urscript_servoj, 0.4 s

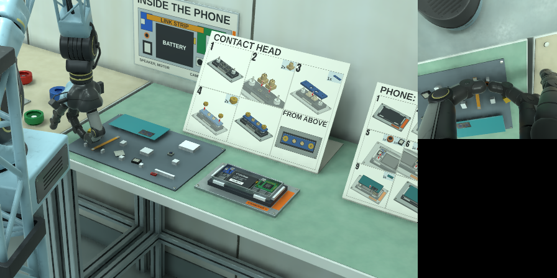R joints -3 45 1 118 -4 16 -49, 618 45 26, 1 0 -100, 54 84 1, 2, tips 0 -14 158, 30 112 166, 0 11 160, -30 112 167. Torso joints 574. Camera -920 -647 975, 85 19 -49, 24 -97 3
servoj([-0.0594, 0.7829, 0.0251, 2.0663, -0.0679, 0.2825, -0.8533])
rq_move(251)
set_thumb([0.000, -0.014, 0.158])
set_index([0.030, 0.112, 0.166])
set_middle([0.000, 0.011, 0.160])
set_ring([-0.030, 0.112, 0.167])
set_torso([0.574])

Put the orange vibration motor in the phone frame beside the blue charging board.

servoj([0.0515, 0.7194, 0.0360, 2.1005, -0.0621, 0.3153, -0.8827])
rq_move(255)
set_thumb([0.000, -0.011, 0.157])
set_index([0.030, 0.111, 0.167])
set_middle([0.000, 0.008, 0.158])
